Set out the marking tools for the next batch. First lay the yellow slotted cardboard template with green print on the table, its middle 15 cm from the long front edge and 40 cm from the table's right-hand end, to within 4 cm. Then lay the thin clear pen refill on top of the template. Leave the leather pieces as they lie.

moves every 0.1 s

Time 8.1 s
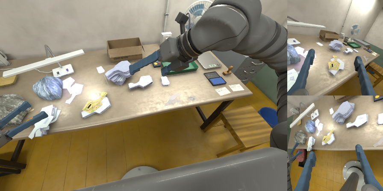C552 R505571338448577538584539536124e615553322 L384609323547513587588486454124e387613191

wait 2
R498500500500499500500
R494500500501497501500
R490500500502494502500
R486499499503492503500
R482498499505489504500e499507500
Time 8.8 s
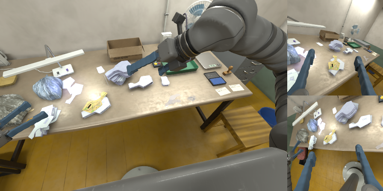C552 R502571338445575536581540542124e614554322 L384609323547512587588486454124e387613191

R478498499506487505500e498508500
R475497498507485507500e498511500
R472496496508484508500e497514501
R469494495509482510500e496516501
R466492494511481511500e495517501
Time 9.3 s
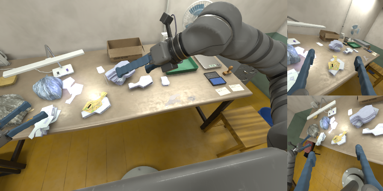C552 R490569336430565529565541564124e613559323 L384609323547512587588486454124e387613191

R465490493512480513500e495519500
R464487492513480515500e495521500
R465484491515481518500e495523498
R466480491516481520500e494525498
R468477490517483522500e494527497
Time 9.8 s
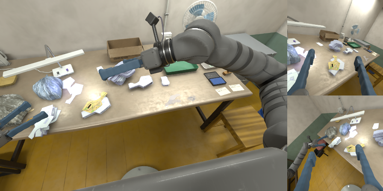C552 R474563333411542516533536587124e610568323 L384609323547513587588486454124e387613191

R471474491518485524500e493528496
R475471492520487526500e493529495
R481468494520490528500e493530493
R486467494520493530500e492531492
R492465493518496532500e490533491
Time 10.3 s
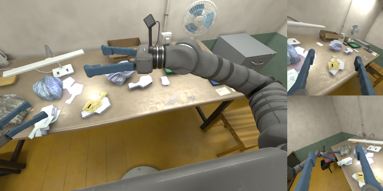C552 R464551330400506505506517598124e606580321 L384609323547513587588486454124e387613191

R496465493514498533500e487536490
R502465495509501535500
R507466501502505536500e479542487
R513471511496510536500e476545484
R518480524491516533500e473547481
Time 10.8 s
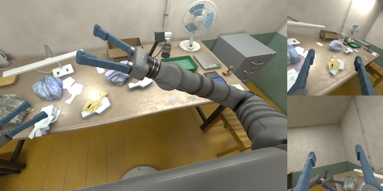C552 R465535329413451505504503600124e599596317 L384609323547512587588486454124e387613191

R522493537487522529500e473544479
R524509548483527524500e473542477
R525526554479531518500e473541474
R524544555476533511500e473539472
R523560552473534503500e473537469
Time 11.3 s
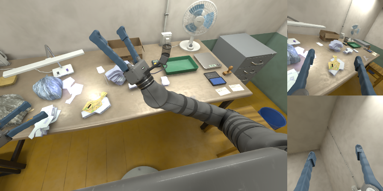C552 R475540349445432550538533587124e588614306 L384609323547512587588486454124e387613191

R520574546471533496500e474534468
R518583536470531490500e474531467
R515590525470528485500e475528467
R513592514470524481500e476525467
R511592503471520478500e478522468
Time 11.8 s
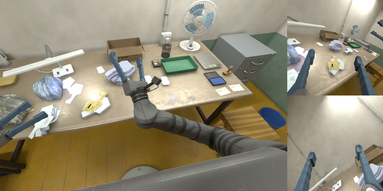C552 R483576364472470591575552540124e578627292 L384609323547513587588486454124e387613191

R509588493472516476500e479519469
R507582485473512475500e480517470
R506574480474508475500e481515472
R505566476477505476500e483512473
R504558475479503478500e485510476
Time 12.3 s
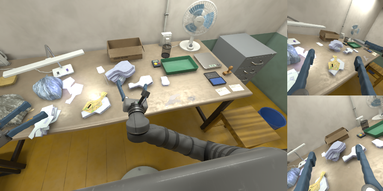C552 R486609359486513598594531510124e571634280 L384609323547513587588486454124e387613191

R503550475482501480500e487508479
R502541476484500483500e488507481
R502533479487499486500e490505484
R501525482489499489500e492504487
R501517487492499492500
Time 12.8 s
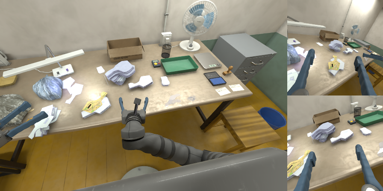C552 R488630348494541591600504505124e566637272 L384609323547512587588486454124e387613191

R501510492495499495500
R501505496
hold
hold
hold
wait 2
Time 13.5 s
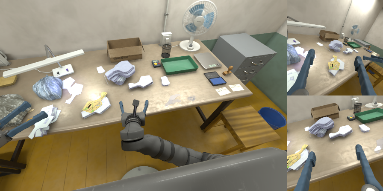C552 R488633346495545589600500505124e565638270 L384609323547512587588486454124e387613191

L502501501501501502500
L503501503502501504500
L506502506503502506500
L508502508504503508500e497502507
L510503510505504510500e496501508
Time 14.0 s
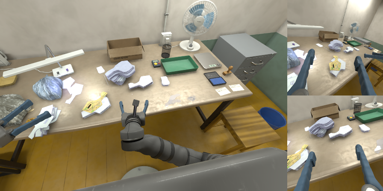C552 R488633346495545589600500505124e565638270 L386610325549513586587493452124e387614193

L512504511507505513500e496502510
L515504513508506515500e497504512
L517504515510507517500e497504515
L519505516511507519500e496504516
L521505518513508522500e496504518
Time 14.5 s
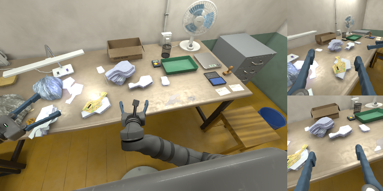C552 R488633346495545589600500505124e565638270 L393611331554513583581520445124e385616198

L524505519514509524500e495504520
L526506520515510526500e495504522
L528506520517511527500e494504524
L529505521519512529500e494503525
L531505521521513531500e493502527
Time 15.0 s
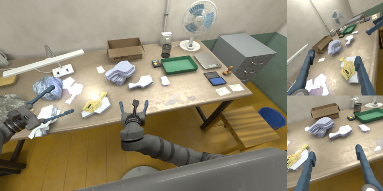C552 R488633346495545589600500505124e565638270 L406614341561516577551567446124e383618208

L532505521522514533500e493501528
L533505521524515534500e493500529
L534506521525516535500e493499530
L535506520527517536500e492497531
L535506519529518537500e492496531
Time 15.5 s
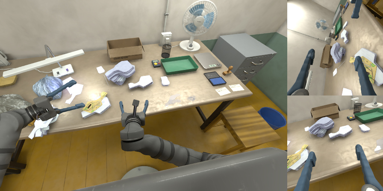C552 R488633346495545589600500505124e565638270 L422616350569522569495596474124e380618222

L534506518530519538500e492494531
L533507518531520539500e492493532
L532508517533521539500e492492532
L531508515534522539500e492490531
L529509514534523539500e492489531
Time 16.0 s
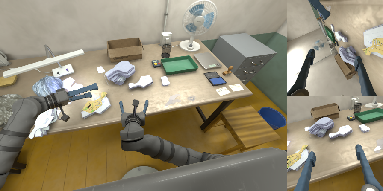C552 R488633346495545589600500505124e565638270 L436620358573533560441575531124e377615236

L527510513535524540500e492487531
L524511513535525540500e492485530
L521511511535526540500e492484529
L518511511535527539500e492483528
L515512510535528539500e493482527
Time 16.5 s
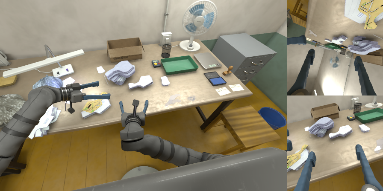C552 R488633346495545589600500505124e565638270 L446624363572545553437511577124e374609250

L511513510534529538500e493481526
L507513509533530538500e493480525
L504513509532530537500e493479523
L501512508531530537500e494479522
L498512508529530536500e494479520
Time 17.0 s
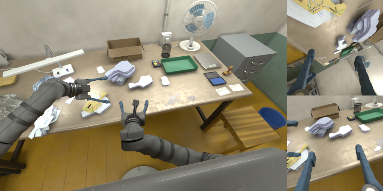C552 R488633346495545589600500505124e565638270 L449630367565559548490444582124e371600260

L494512509528531535500e494479519
L492511509526531534500e494479517
L490510508525530533500e495479516
L488509508523529532500e495479514
L485509508521528531500e495480512
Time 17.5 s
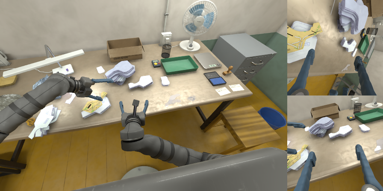C552 R488633346495545589600500505124e565638270 L446635371553571547557429542124e369591268

L484508508519527529500e496481511
L483507507517526528500e496481510
L483506507515525526500e496482509
L483504507513523525500e497483508
L483504506512521523500e497485507
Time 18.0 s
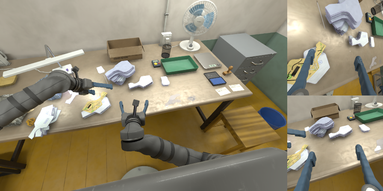C552 R488633346495545589600500505124e565638270 L438638374539578549591460492124e367582272

L483503506511520521500e497486505
L484502505509518519500e497487504
L485502505508516517500e498488504
L487501504506514515500e498490504
L488501503505512513500e498491503
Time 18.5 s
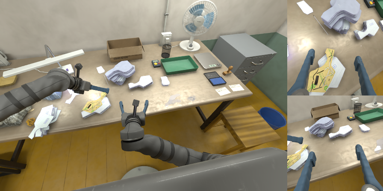C552 R488633346495545589600500505124e565638270 L432639376531581550593486466124e366577274

L490501502504510511500e499493502
L492500502503508508500e499494502
L495500502502505506500e499496501
L497500501501503503500
L499500500501501502500
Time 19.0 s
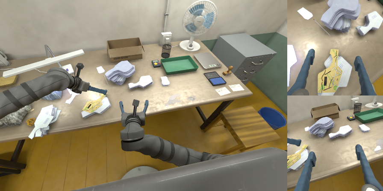C552 R488633346495545589600500505124e565638270 L428639377526582551589499455124e365574275

hold
L500500500
hold
hold
L504512507500500500460
L507525514500500500460
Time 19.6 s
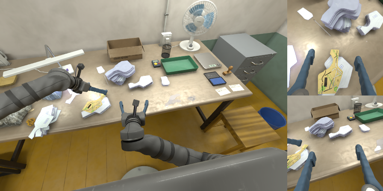C552 R488633346495545589600500505124e565638270 L429641379526582551589500455124e366575276

L509535518500501500460
L509536518
L507534515500500500460
L506531512500500500465
L504526508
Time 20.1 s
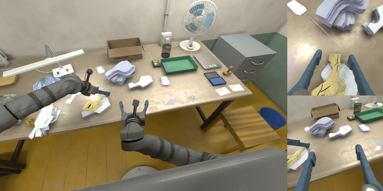C552 R488633346495545589600500505124e565638270 L432657385527582550589500454083e374583282

L502520505
L501512503
L500506501
hold
L500500500500499500478
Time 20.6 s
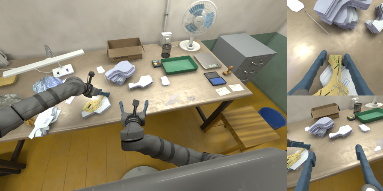C552 R488633346495545589600500505124e565638270 L433661386526582551589500454049e376585283

hold
hold
hold
hold
L500500500500500500493
hold
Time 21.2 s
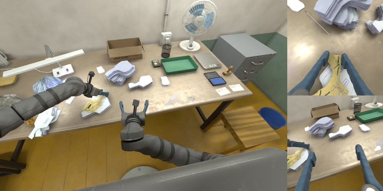C552 R488633346495545589600500505124e565638270 L433661386526582551589500455037e376586283

L500500500500500500504
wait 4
L500488500
L502474500
L507460502500497500500
L515454504500493500500
L529455507500487500500
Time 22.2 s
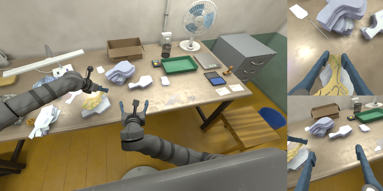C552 R488633346495545589600500505124e565638270 L434651387525582552590500456037e374581284

L541462510500483501500
L551474512500480501500
L556484513500478502500
L558491513500477501500
L558494513500478501500
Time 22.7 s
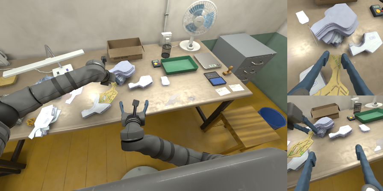C552 R488633346495545589600500505124e565638270 L457638392507582556599501486037e390580299

L556495512500480501500
L553495512500482501500
L547495510500486501500
L540496508500490500500
L526498505
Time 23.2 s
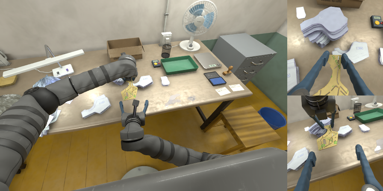C552 R488633346495545589600500505124e565638270 L477636396492583556599502510037e417580311

L513499502500498500500
L503500501
hold
hold
R498500512500500500490
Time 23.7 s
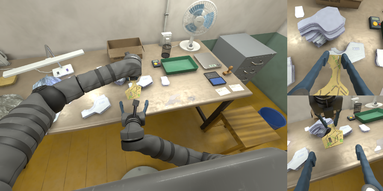C552 R488633346495545589600500505124e565638270 L482635397490583556599502513037e420580312

R496501525499500501484
R495502535
R495502537
R496501535
R496500532
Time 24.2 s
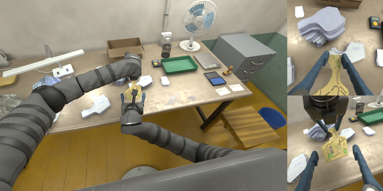C552 R486633359495546589600501505108e563635279 L482635397490583556599502513037e420580312

R497500527
R497500522
R498500513
R499500506
hold
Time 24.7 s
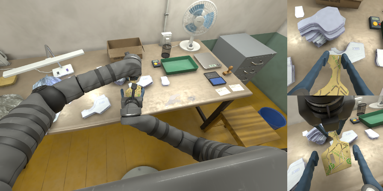C552 R485633368495546589600501505108e562633285 L482635397491583556599502513037e420580312

R501500500500500501479
R501500500
hold
hold
hold
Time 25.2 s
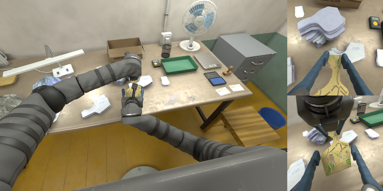C552 R485633368494546589600502505097e563633285 L482636397491583556599502513037e420580312

hold
hold
hold
R500500500500500499494
hold
hold
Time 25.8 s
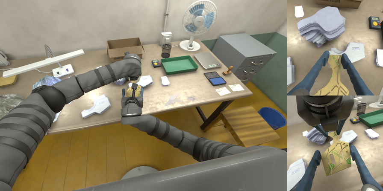C552 R485633368495546589600502505091e563633285 L482635397491583556599502513037e420580312

L500500500500500500518
hold
hold
hold
L500498500
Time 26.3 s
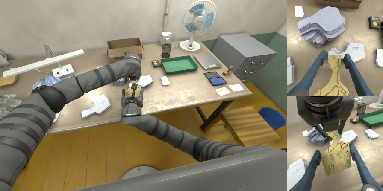C552 R485633368495546589600501505091e562633285 L482635397491583556599502513056e420580312

L499487500
R502500501 L496475500
R513501503 L483470500501500500500
R528503507500502500500 L469475500502500500491
R543505511499503500500 L455492500506500500500
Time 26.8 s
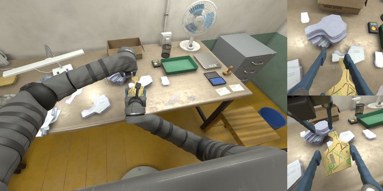C552 R489634369495546589600501505091e566633285 L477627397491582557599502513056e415576312

R554506514499505500500 L448507500511501500477
R561507515499506500500 L445519500515502500500
R564507516500506500500 L445522500517502500483
R565507516500506499500e549487497 L446523501518502500500
R566507517499507499500e548484497 L446523501518502500490
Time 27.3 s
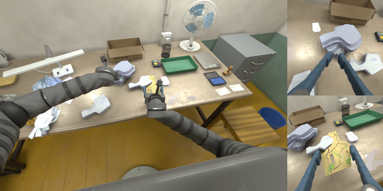C552 R519637376503547588600501496091e586629282 L451634398493566575599498511013e392583299

R565507517499507499500 L449525503518503500500
R565507516499507500500 L453528504517503499494
R566507516499507499500 L462531508515502499500
R566507516499507499500 L472533511512502500500
R566507516499508499500 L483533513508501500500
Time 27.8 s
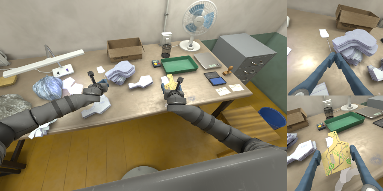C552 R548640383512549587599500486091e606621280 L433647401496548588600495507000e382591285

R566507516499507500500 L491530513505501500500
R565507516499507500500 L496520509
R565508516499507500500
R564509516499506500500
R563511516499506499500
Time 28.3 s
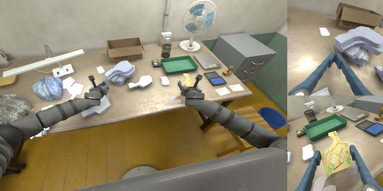C552 R577644390521550584597500475091e622609277 L432654404497545589600495506000e385596284

R557518514499505499500
R548523512500504500500
R537528508500503500500
R527530506
R518528504
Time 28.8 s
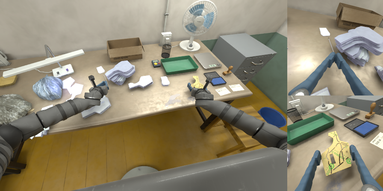C552 R596655395526550583596500471091e627603275 L432654404497545589600495506000e385596284

R511524503
R505515501
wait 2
R500500500
hold
R500500500
R500501500
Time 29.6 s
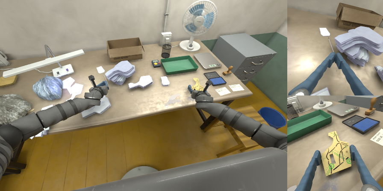C552 R598660395526550583596500471091e627605275 L432654404497545589600495506000e385596284

R500503500
R500504500
R500504500
R500504500
R500505500
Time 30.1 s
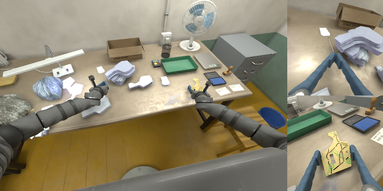C552 R598661395526549583596500471091e626605275 L432654404497545589600495506000e385596285

R500500500
hold
hold
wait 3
R500500500500500500517
hold
